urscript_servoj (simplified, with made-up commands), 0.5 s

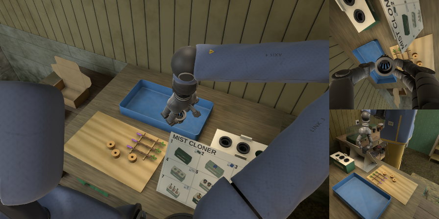R joints 126 44 -111 139 -71 -1 48, 610 -167 340, 35 7 -93, -68 71 -20, 47, tips 0 -35 176, 15 34 178, -15 35 178. Torso joints 792. Base. Camera -39 -230 1068, 67 13 -74, 18 -98 -1
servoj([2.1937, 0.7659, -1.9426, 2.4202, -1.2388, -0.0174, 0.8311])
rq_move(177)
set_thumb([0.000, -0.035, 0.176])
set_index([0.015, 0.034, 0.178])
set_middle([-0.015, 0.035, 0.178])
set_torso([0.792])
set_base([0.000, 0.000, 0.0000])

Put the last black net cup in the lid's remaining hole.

servoj([2.1987, 1.0056, -2.0192, 2.3712, -1.2984, 0.0284, 0.5424])
rq_move(202)
set_thumb([0.000, -0.024, 0.173])
set_index([0.015, 0.026, 0.176])
set_middle([-0.015, 0.026, 0.176])
set_base([0.000, 0.000, -0.0001])
